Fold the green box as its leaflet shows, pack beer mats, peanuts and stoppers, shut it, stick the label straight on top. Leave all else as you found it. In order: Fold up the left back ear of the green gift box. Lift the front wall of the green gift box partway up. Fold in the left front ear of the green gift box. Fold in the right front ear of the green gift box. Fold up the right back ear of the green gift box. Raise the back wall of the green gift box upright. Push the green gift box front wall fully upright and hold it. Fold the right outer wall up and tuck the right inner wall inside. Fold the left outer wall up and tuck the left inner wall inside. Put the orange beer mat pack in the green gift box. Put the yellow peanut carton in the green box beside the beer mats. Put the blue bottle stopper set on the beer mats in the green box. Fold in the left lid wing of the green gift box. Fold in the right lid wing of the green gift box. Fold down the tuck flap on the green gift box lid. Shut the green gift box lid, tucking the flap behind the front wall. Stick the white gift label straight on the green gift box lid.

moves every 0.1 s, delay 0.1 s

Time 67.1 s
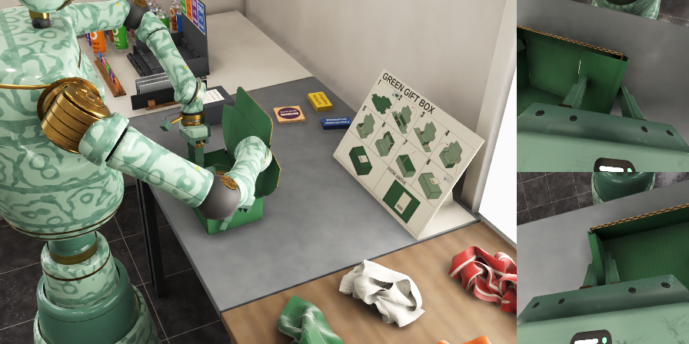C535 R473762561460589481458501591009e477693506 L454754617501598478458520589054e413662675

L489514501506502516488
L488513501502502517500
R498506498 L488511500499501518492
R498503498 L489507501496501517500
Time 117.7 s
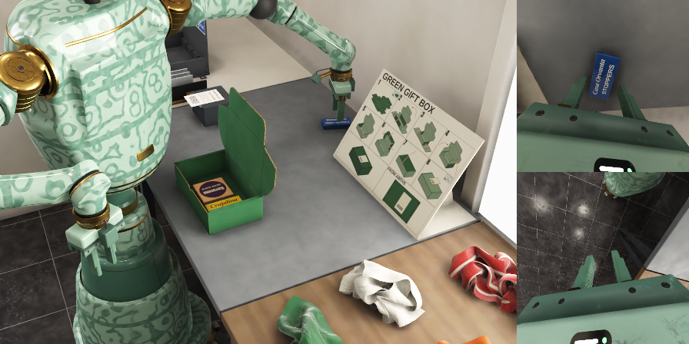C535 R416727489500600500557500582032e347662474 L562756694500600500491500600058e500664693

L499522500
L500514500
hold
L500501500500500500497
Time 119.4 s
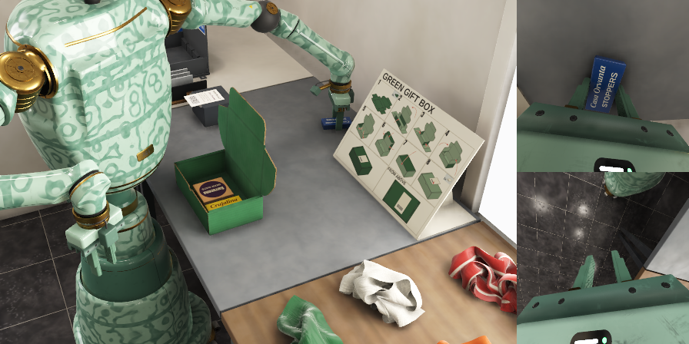C535 R416727489500600500557500582032e347662474 L562766694500600501491499600045e502670688

L501482498
L501462498
L499451500
L496451498
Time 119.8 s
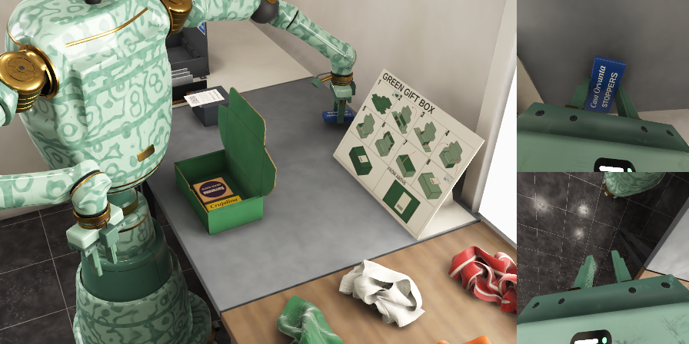C535 R416727489500600500557500582032e347662474 L562756693500600500491500600045e501665692

L491456490500502500500
L485462480500503500500
L478473469500504500500
L472483463500505500500
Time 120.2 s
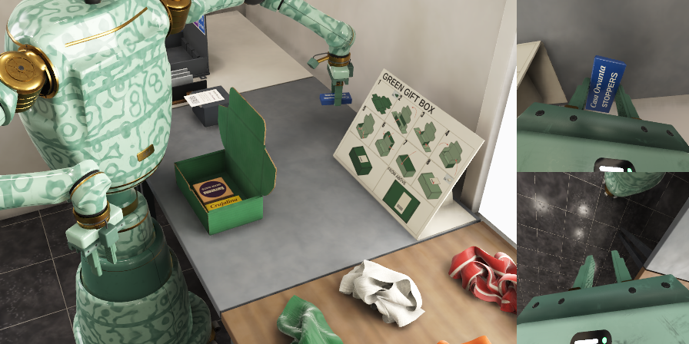C535 R416727489500600500557500582032e347662474 L558739688501600500493500600045e494655702

L469490459499506501500
L469492459499506501500
L469493459500506501500
L469493458500506501500
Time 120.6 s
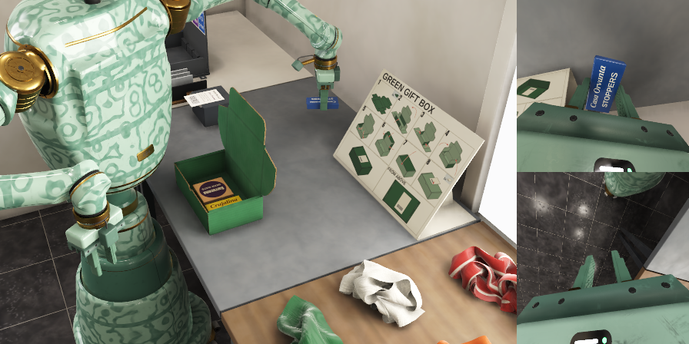C535 R416727489500600500557500582032e347662474 L545735671501600500502500600045e489651707

L468493458499506501500
L468493458499505501500
L469493459500505500500
L471493462500505500500
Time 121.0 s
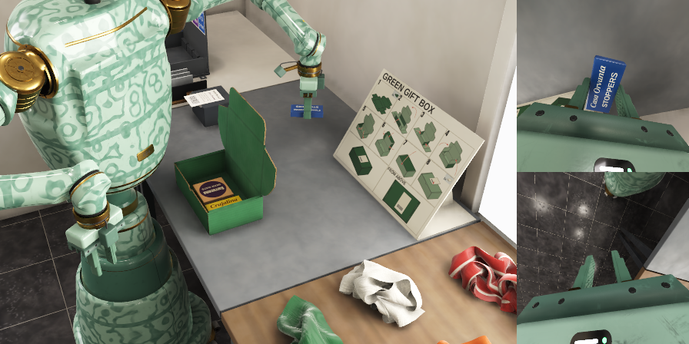C535 R416727489500600500557500582032e347662474 L533732653500600500509500600045e490651707

L481496476500504501500
hold
L499500499
hold
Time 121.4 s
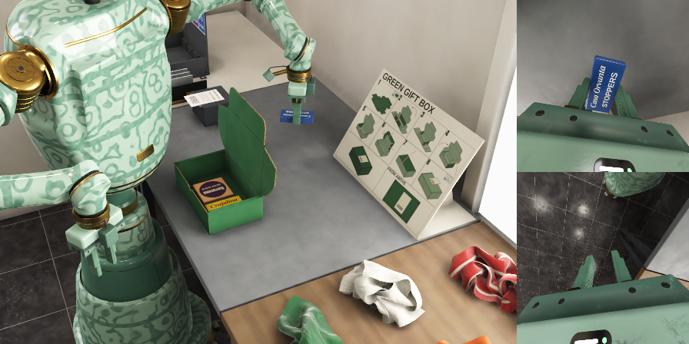C535 R416727489500600500557500582032e347662474 L527731645500600501514499599045e492652704

L500499500499500500500
B499498505
B498495513
B497492523
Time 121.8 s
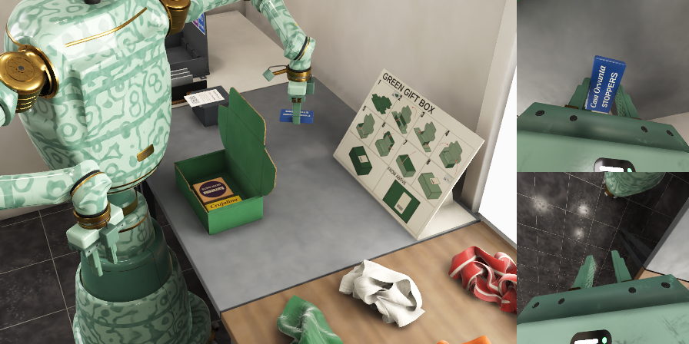C535 R417727489500600500556500583032e347661473 L526731646500600500513500599045e491652705

B497489532
L499500500 B496485541
B495482550
B493480557
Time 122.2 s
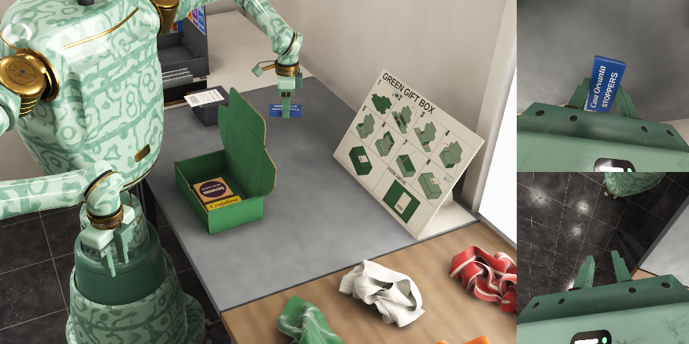C535 R424727488500600500547500588032e355661466 L517731655500600500503500600045e478652710

B493477564
B493475570
B493473575
B492472579
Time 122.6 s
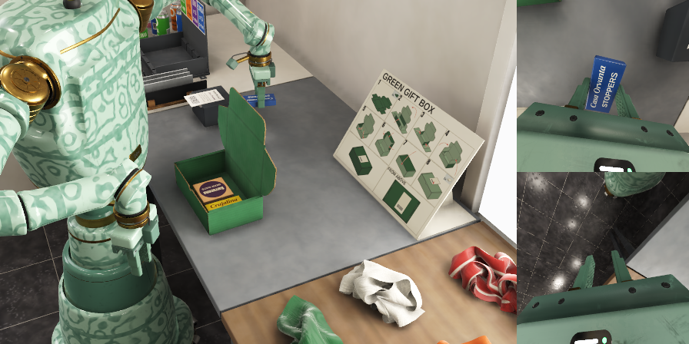C535 R438727489500600500529500596032e373662455 L496731671500600500484500599045e450652717

B491471582
B491470584
B492470584
B492470583
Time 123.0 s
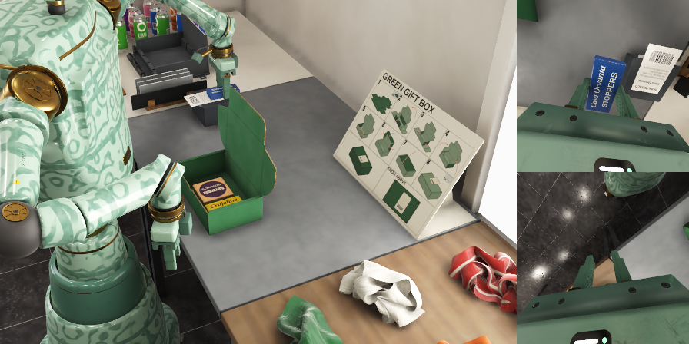C535 R454727494500600500506500600032e400662445 L467731684500600500460501592045e412652718

B492470581
B492471579
B492473575
B493475570
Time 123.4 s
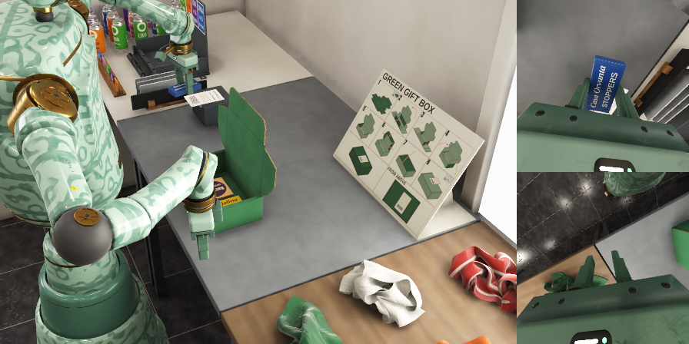C535 R469727502500600500482500598032e428662442 L437731690500600500440500580045e375652709

B494477564
B494480557
B494483549
B495486541
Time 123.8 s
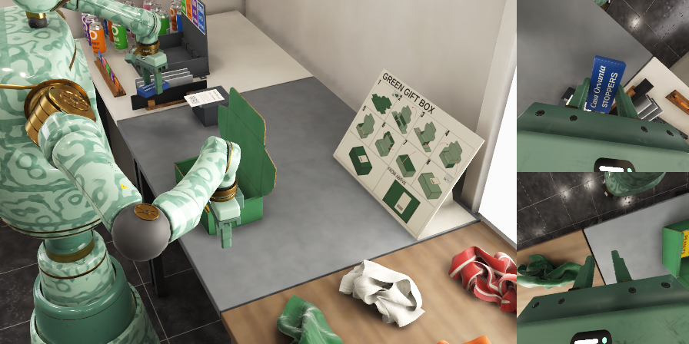C535 R479727510500600500464500593032e450662444 L413731690500600500426500568045e347652696

B496488533
B497492523
B499495513
hold
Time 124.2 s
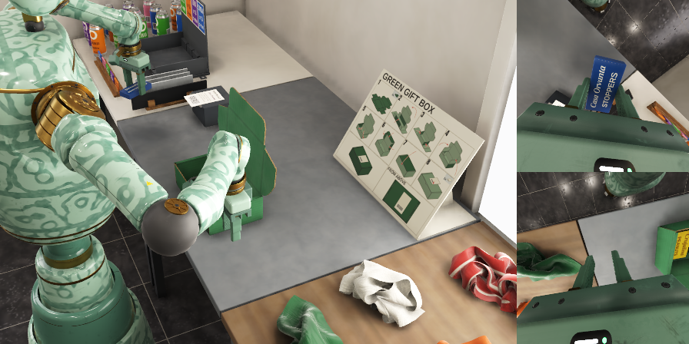C535 R483727515500600500456500590032e462662447 L402731688500600500421500561045e333652688

hold
hold
hold
L512501482500503500500
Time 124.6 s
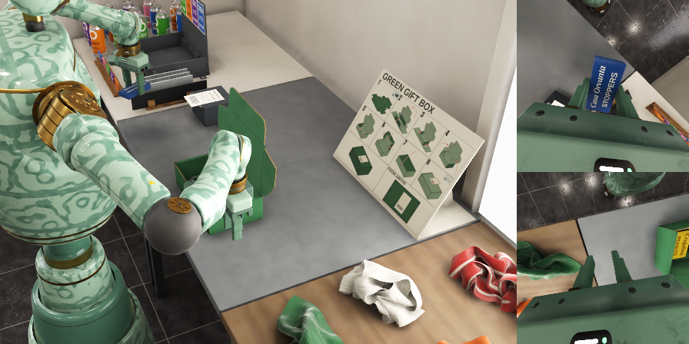C535 R483727515500600500456500590032e463662447 L402731688500600500421500561045e333652687

L526502465500506500500
L533503457500507500500
L532503456500506500500
L531503456500506500500
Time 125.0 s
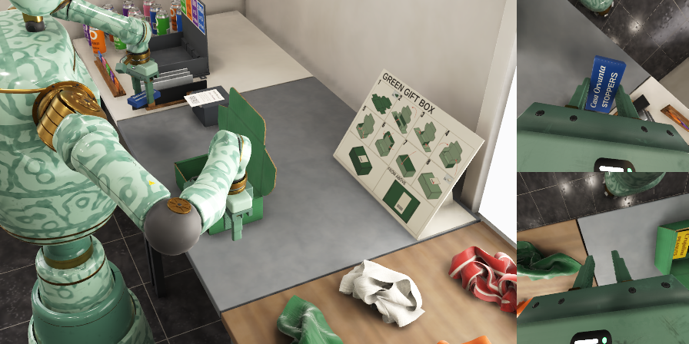C535 R483727515500600500456500590032e463662447 L412732674500600500426500567045e342656689

L531503457500507500500
L531503457500507500500
L531503458500507500500
L532503458499507500500e550510492
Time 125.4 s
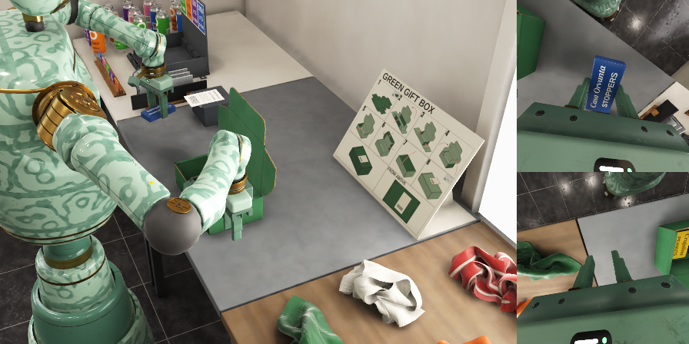C535 R483727515500600500456500590032e463662447 L424734658500600500431500573045e361663690

L532503457499507500500
L531503457500507500500
L531503458500507499500
L532503458500506499500
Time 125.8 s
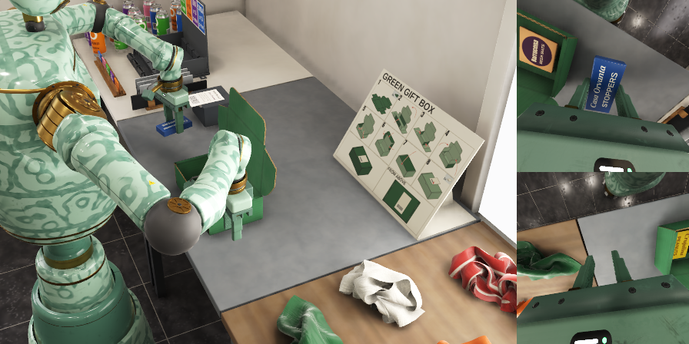C535 R483727515500600500456500590032e463662447 L439735638500600500440499580045e382667685

L532503457499506500500
L531503457499507500500
L531503458500507499500
L532503458500507499500
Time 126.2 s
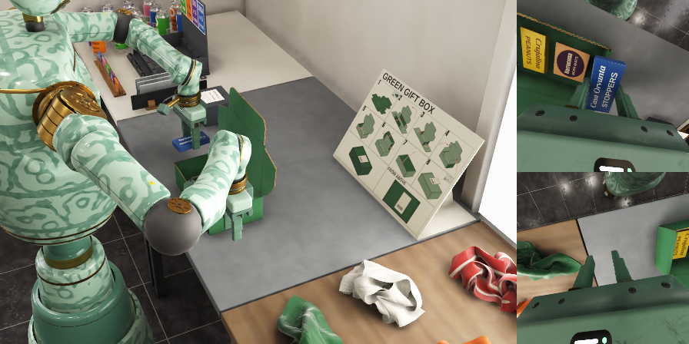C535 R483727515500600500456500590032e463662447 L453737620499600500448500586045e402671674

L532504459500507499500
L528510468500506499500
L522515478500505499500
L513511490499503499500
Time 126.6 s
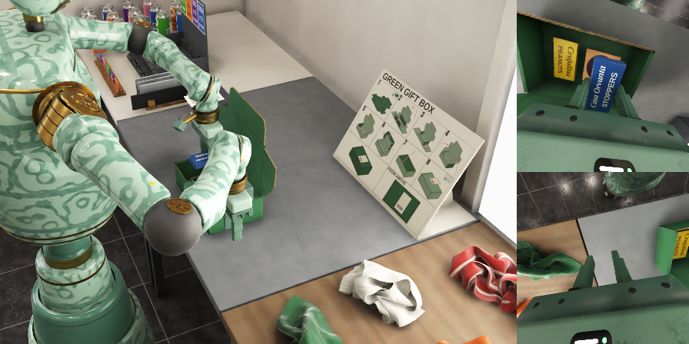C535 R483727515500600500456500590032e463662447 L465741604500600501456499590045e416673658

hold
hold
hold
hold
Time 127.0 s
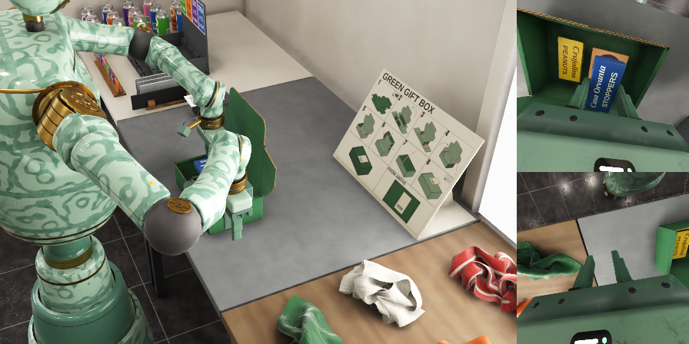C535 R483727515500600500456500590032e463662447 L468742603500600500458500591045e418676655

hold
hold
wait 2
R501497505504494498513 L497517503
R503494510509488497500 L496534506
